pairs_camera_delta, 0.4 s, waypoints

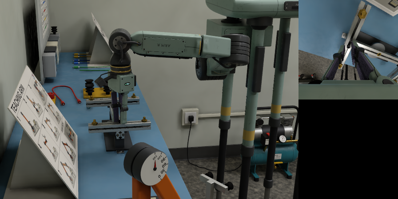R -89 56 1376, 0 95 31, -52 -27 81, 18. Base. Camera 1452, 1 -95 -32

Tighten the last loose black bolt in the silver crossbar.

position x=-5 y=-1 z=+4 rotation rx=+0.4 ry=-52.7 rz=-17.4 | base forward=+0 left=+0 turn_left=+0.0
